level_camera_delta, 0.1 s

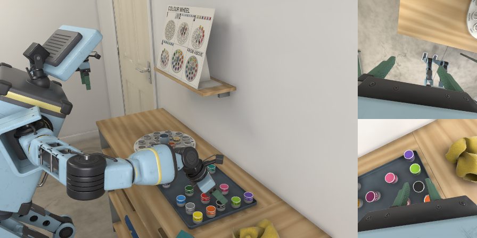R 117 660 890, 58 80 14, 23 0 -97, 42. L -494 453 1579, 0 100 0, 44 0 -90, 110. Base. Camera 717, -1 39 92, 100 4 0

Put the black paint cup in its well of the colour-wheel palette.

R501516500500500500500 L500500500 B500500500
